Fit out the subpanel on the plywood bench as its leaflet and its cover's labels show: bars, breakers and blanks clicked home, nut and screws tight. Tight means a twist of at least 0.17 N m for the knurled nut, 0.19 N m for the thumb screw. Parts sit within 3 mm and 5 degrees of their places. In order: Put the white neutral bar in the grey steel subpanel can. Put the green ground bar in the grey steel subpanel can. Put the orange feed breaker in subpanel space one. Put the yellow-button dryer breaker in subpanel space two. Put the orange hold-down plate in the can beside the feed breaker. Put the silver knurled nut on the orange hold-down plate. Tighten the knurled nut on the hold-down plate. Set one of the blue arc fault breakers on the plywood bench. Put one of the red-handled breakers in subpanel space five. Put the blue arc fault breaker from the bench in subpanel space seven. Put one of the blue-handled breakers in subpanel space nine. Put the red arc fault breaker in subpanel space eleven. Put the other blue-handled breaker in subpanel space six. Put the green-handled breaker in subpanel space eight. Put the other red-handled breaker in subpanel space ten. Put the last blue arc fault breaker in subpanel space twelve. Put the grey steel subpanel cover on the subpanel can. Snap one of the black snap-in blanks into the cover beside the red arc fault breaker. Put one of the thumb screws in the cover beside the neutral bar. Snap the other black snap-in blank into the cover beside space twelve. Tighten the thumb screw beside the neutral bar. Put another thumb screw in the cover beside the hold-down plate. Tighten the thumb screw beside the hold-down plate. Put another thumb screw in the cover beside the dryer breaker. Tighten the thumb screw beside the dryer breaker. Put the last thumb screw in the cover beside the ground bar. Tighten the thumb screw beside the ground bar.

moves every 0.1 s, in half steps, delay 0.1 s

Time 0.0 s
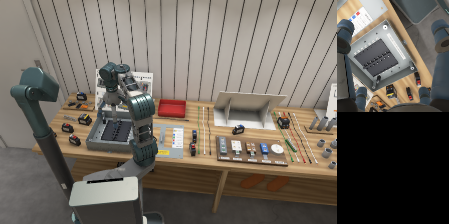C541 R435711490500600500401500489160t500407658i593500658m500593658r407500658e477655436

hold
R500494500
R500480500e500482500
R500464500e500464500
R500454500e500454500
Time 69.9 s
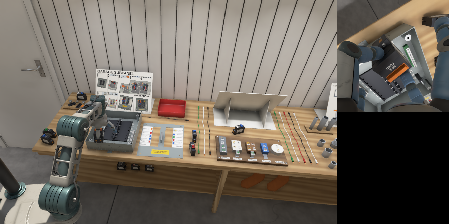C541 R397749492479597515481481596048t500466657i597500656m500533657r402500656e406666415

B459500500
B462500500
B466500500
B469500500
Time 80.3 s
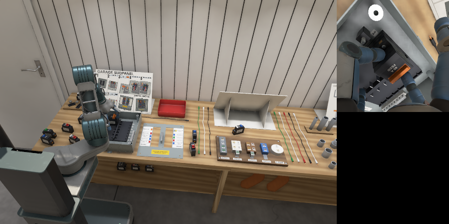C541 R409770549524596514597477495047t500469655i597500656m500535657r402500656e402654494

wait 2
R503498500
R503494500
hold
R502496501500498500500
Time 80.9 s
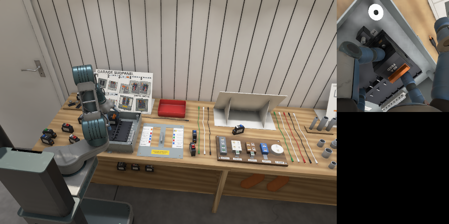C541 R410770549523596513597477495047t500468656i597500656m500534658r402500656e403654493

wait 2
R500498500t500512496m500480492
R500500500t500504499m500493498
Rt500499500m500501500
R500492500
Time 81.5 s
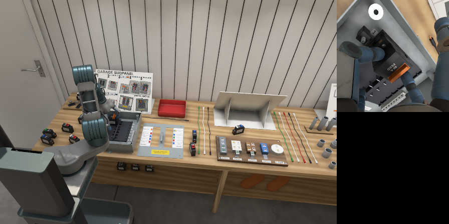C541 R410770549523596513597477495048t500467656i597500656m500534658r402500656e403654493

R497460500t500497500m500503500
R489430501t500497500m500505500
R458440502i506500497m500505500r494500497
R425470504498502503500t500498501i514500492r485500491
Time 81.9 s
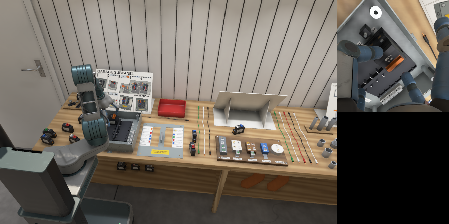C541 R406759549523596514597477496056t500463656i598500655m500538658r402500656e403650487

R405490506497506513500t500498501i515500491r480500487
R400496507496508525500t500498501i514500491r482500487
R401498508495510532500i511500492r488500491
R400502507494512533500t500499500i509500494r493500494
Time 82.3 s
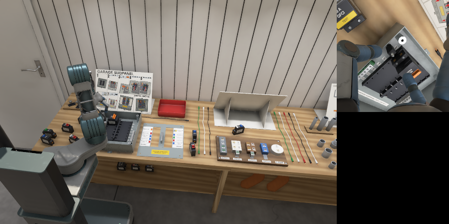C541 R385758550509599510599492491060t500461657i615500645m500540658r381500642e399650490

R399502509493512535500t500499500i507500495r495500496
R403502507494510533500i506500495
R421512506495508529500
R441522504495506522500
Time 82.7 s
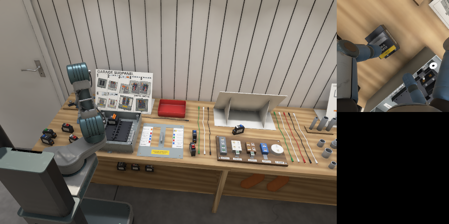C541 R364759552488599506598513483061t500460657i623500639m500540658r376500638e396652495

R468518502497504513500
R489508501
hold
hold
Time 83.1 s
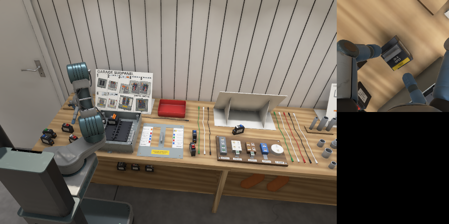C541 R360761552483598505596518481061t500460657i624500638m500540658r376500638e395653497

hold
R500520503
R501538506500498503500e501520521
R501542506
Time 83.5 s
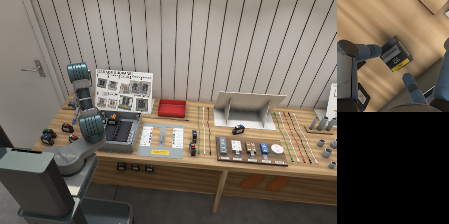C541 R360765553482598505596519482061t500460657i624500638m500540658r376500638e395655500

R502534501
R498530499
R500528500
R503516500
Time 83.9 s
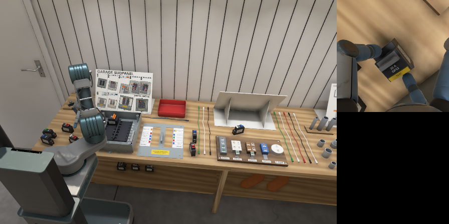C541 R360772553481598505596519482061t500460657i624500638m500540658r376500638e394658503

R500504500
hold
Rt500511500m500489500
Rt500504499i499500500m500493498r501500501
Rt500511496i497500503m500483494r505500504
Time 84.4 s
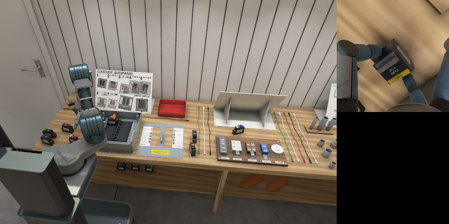C541 R360773553481598505596520482052t500465658i624500638m500536658r376500638e394658504

Rt500515494i493500506m500475489r507500506
Rt500518493m500474489r507500506
Ri493500505r507500505
Ri493500505r507500505
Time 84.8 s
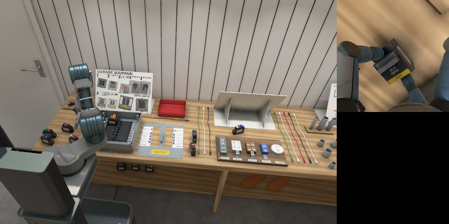C541 R360773553481598505596520482048t500465656i618500643m500533656r383500644e394658504

Ri493500505r507500505
R500498500i493500505r507500505
R500492500i493500505r507500505
R500480500i493500504r507500504
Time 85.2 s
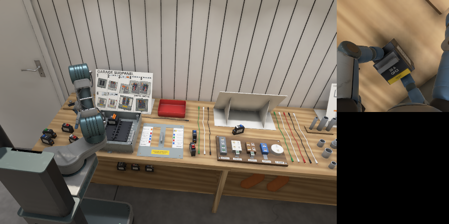C541 R360773553481598505596520482048t500465656i610500649m500533656r391500650e394658503

R500468500i493500504
R500456500
R500444500i495500503r504500502
R500450500i496500502r505500502
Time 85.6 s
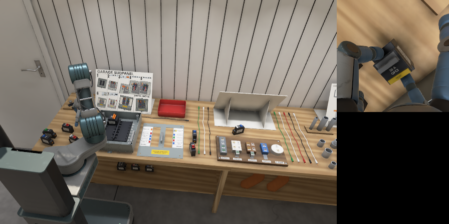C541 R360765553481598505596520482048t500465656i602500654m500533656r397500653e396654499

R500474500
hold
hold
R500498500i498500500m500476490r501500501
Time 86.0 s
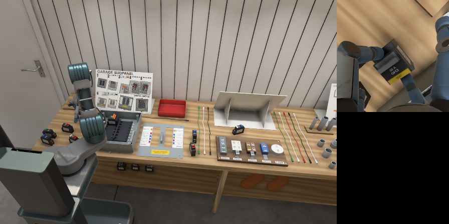C541 R360761553481598505596519482048t500465656i599500655m500533656r402500655e396653497

R501490498
R506458499
R518430499500498500500
R552444496500494500500
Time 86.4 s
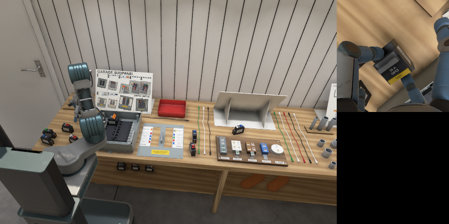C541 R361755553481598505596520482048t500466656i597500656m500533656r402500656e399651493

R587476493500488500500
R606496492500484500500
R609498492500484500500
R607500491500484500500
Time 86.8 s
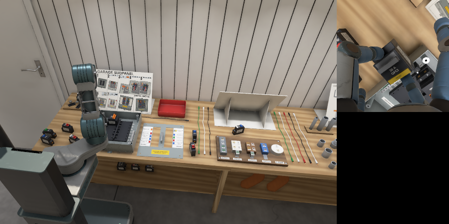C541 R379750551481598504598520491048t500466656i597500655m500533656r403500656e408650488

R607500491500486500500
R608500489500492500500e550508486
R609498492
R609498492
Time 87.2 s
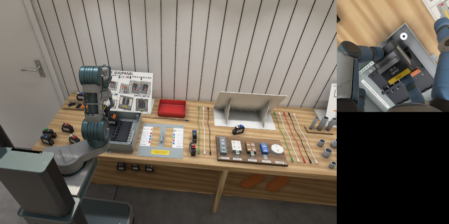C541 R402750549480598503598520499048t500466656i597500655m500533656r403500656e418651485

R607498494
R603500493
R595504494
R563526494
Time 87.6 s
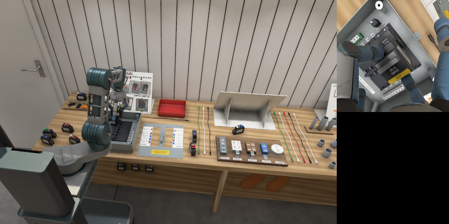C541 R425750547480598503598520499048t500466656i597500655m500533656r403500656e427653484

R531548496
R510560500
R503558500
R500536500
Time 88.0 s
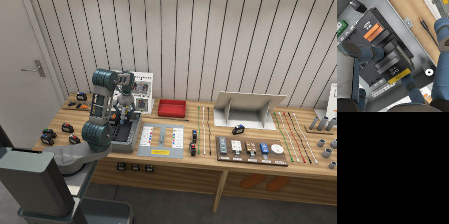C541 R432761547480598502598520499048t500466656i597500655m500533656r403500656e430657489

hold
R497498500
hold
hold
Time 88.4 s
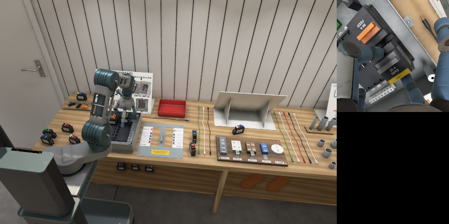C541 R432764547480598503598520499048t500466656i597500655m500533656r403500656e430657490

hold
R501500498
R501506498
R498510499
R498510499502500501500
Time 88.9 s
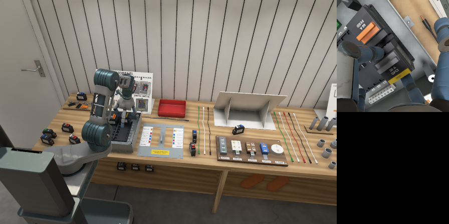C541 R432765547480598503598520499048t500466656i597500655m500533656r403500656e431658490

R500508500
R500508500
R500510500
R500510500
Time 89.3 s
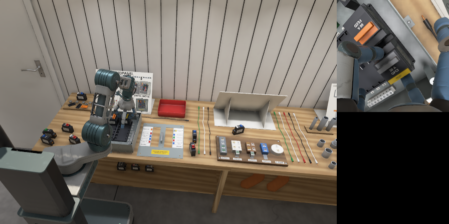C541 R432767547480598503598520499048t500466656i597500655m500533656r403500656e431658491

R500510500
R500508500e503508500
R500508500e503506500
R501508498e503506502
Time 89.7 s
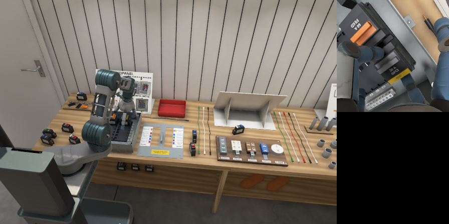C541 R431769547480598503598520499048t500466656i597500655m500533656r403500656e432660492

R500510500e503506505
R500514500
R500518500
R500520500
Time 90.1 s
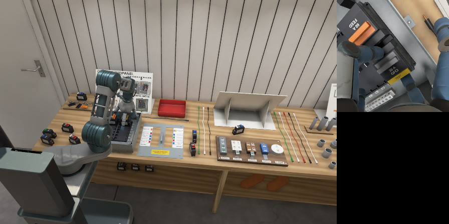C541 R432770547480598504598520499048t500465656i597500655m500532656r403500656e432660492

R498524499m500476490
R498528499
R499500502498500499500
R499498502
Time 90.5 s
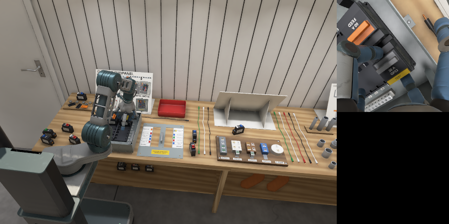C541 R432771547479598504598521499047t500464656i597500655m500531655r403500656e433660492

hold
hold
hold
hold
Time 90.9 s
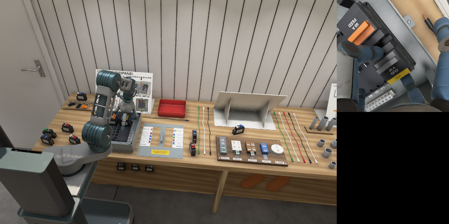C541 R432770547479598503598521499048t500465656i597500655m500532656r403500656e432660492

R498496499500498497500
R498494499t500518494m500475489
R498494499
hold
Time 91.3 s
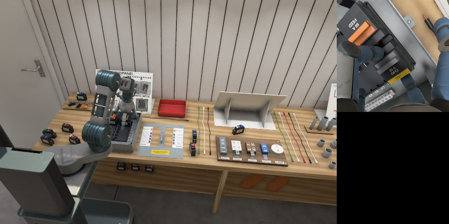C541 R432770547481598503598519499048t500466657i597500655m500532656r403500656e431660492

hold
R500498500t500509497m500486495
R500502500t500499500m500499500
R500500500t500498500m500502500
R498492499t500496500m500503500
R496458502t500497500
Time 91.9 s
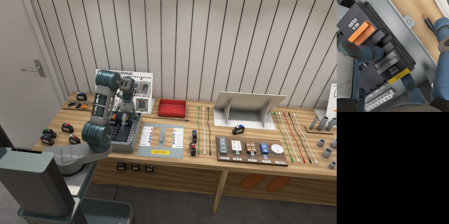C541 R432770547480598503598520500051t500464657i597500655m500534657r403500656e431659492

R488428506500496500500i502500499m500502500r498500499
R458440520504482498500i506500497m500502500r494500497
R427472537507466495500t500505501i527500483m500496501r474500482
R406494548506456492500t500511501m500490501r475500483
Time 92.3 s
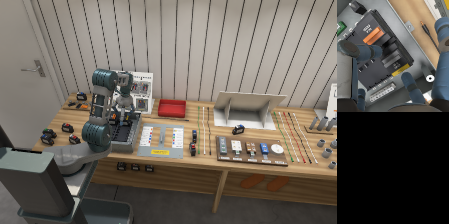C541 R426759550481598504598519509056t500462657i601500654m500537657r399500654e426655490

R402498550506454492500t500511500m500489500
R400500548508454493500t500503499i506500495m500495499r493500495
R402500550508456493500t500509497i499500501m500486495r502500502
R402500550508456493500t500503499i501500499m500495498r500500499e450518540
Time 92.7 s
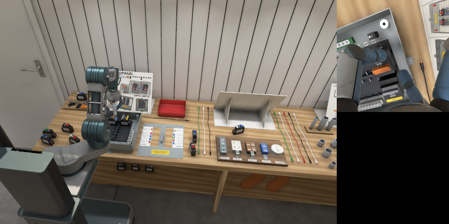C541 R405758560485599503590512542036t500472657i623500639m500527657r377500639e414657498

R400500548506456492500t500509497i498500501m500487495r502500501
R403500545505456494500t500497501i502500498m500505502r498500498
R402500550505454494500t500503499i499500501m500496499r501500501
R402500550505454494500t500496503i502500498m500508504r498500498
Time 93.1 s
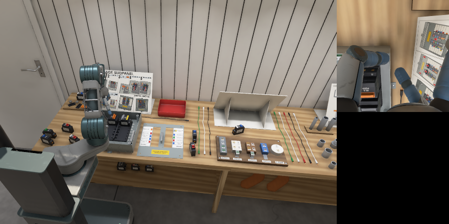C541 R384758571489599502571506570023t500477656i622500639m500520655r378500639e402661508

R403500548505456494500t500498502
R403500548506456492500
R403500548505456494500
R400500548505456494500m500501500
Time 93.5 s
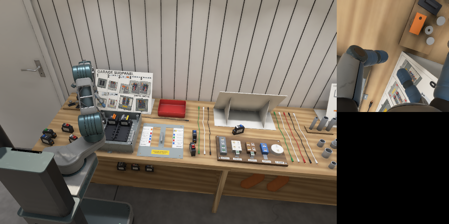C541 R363758581494600502544501590031t500475658i624500638m500525657r376500638e387667518

R407504546505458494500
R430520534502468494500
R458538520502480497500
R483554512e485534516
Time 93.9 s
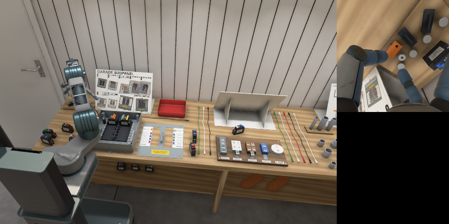C541 R346761590497600502518498598031t500475658i624500638m500526657r376500638e375675526

R495558503e496534512
R500538500e501520506
R501512498500500500500e500502500
R501500498
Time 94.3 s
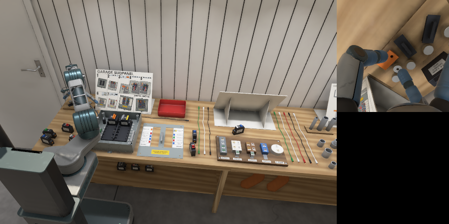C541 R344770591497600503516497599031t500475658i624500638m500526657r376500638e374680527

hold
R500504500
R500524500503500500500
R498544499
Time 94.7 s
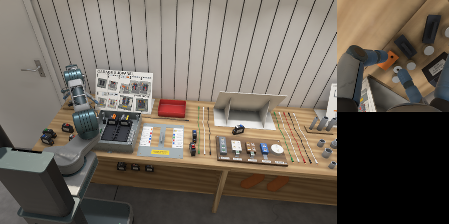C541 R344771591497600503516497599031t500475658i624500638m500526657r376500638e374680527

R498548499
R500538500
R500520500
hold
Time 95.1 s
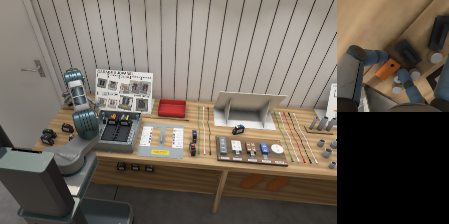C541 R344780591498600504516496599031t500475658i624500638m500525657r376500638e373684529

hold
Rt500505500m500496500
hold
Rt500505500m500496500
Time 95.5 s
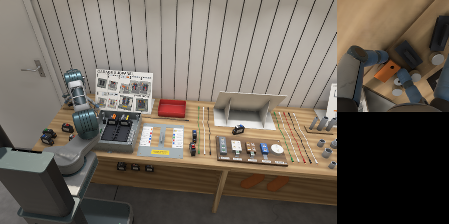C541 R344780591497600504516496599026t500478658i624500638m500523657r376500638e373683529

Rt500501499m500496500
Rt500500499m500498500
Rt500504498i499500502m500496498r501500502
Rt500507498i496500504m500496498r504500504
Ri493500506m500495498r507500506
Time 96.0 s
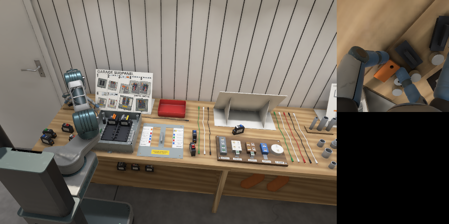C541 R344780590497600504516496599023t500478657i623500639m500521657r377500639e373684529

Rt500505498i493500506r507500506
Ri493500505m500495498r507500505
R502500501i493500505r507500505
R502496501i494500504r506500504
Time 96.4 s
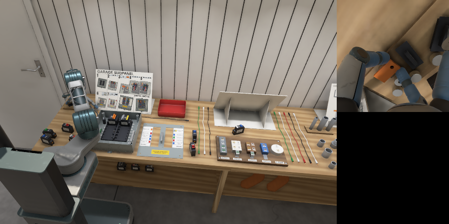C541 R344780591497600504516496599022t500479657i614500646m500521657r386500646e373683529

R502488501i493500504r507500504
R500476500
R500464500
R498450499
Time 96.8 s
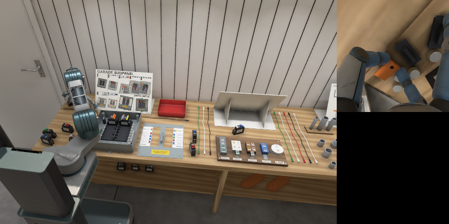C541 R344775591497600504516496599022t500479657i607500650m500521657r393500650e373681528

R500444500
R500464500
R500488500
hold
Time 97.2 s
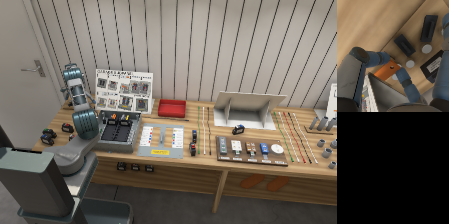C541 R344768591497600504516496599022t500479657i607500650m500521657r393500650e374678526

hold
hold
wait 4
R514472488
R531448474500500497500
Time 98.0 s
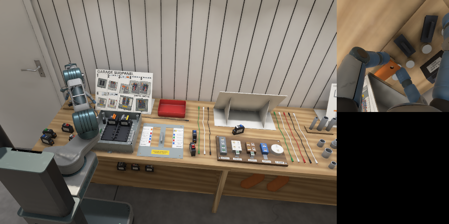C541 R345766590498600504516496599022t500479657i607500650m500521657r393500650e375676525

R556458452501500493500
R573486438499500492500e547460448
R583500431499498492500e552462444
R587500429497498490500e548464446
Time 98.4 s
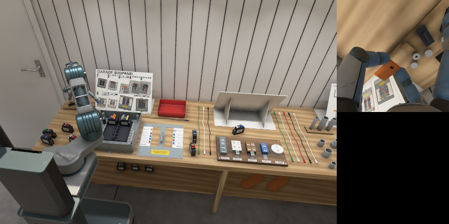C541 R360761578503600505515495599022t500479657i607500650m500521657r393500650e384666514

R583500428499498489500e542464444
R583500428499500489500e542468444
R586498428497500490500
R584500429497498490500
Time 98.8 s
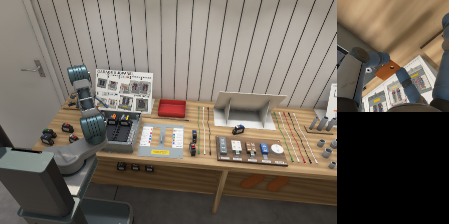C541 R378760562510599505514494599022t500479657i607500650m500521657r393500650e394659502

R577504436497498490500
R565512444497500490500
R540534466
R517550485
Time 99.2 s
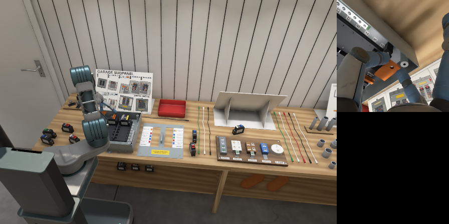C541 R392764551515599504513494599022t500479657i607500650m500521657r393500650e399656494

R505538497498500499500
R500514500
hold
hold
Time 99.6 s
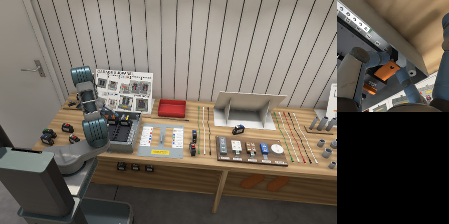C541 R392769550516599504513494599022t500479657i607500650m500521657r393500650e399658497

R500500500
R503504500
R504508501497500500500
R504510501
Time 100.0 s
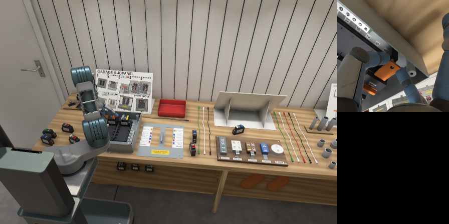C541 R393770550516599503513495599022t500479657i607500650m500521657r393500650e399658497

R500510500
R498510499
R500510500
R500510500
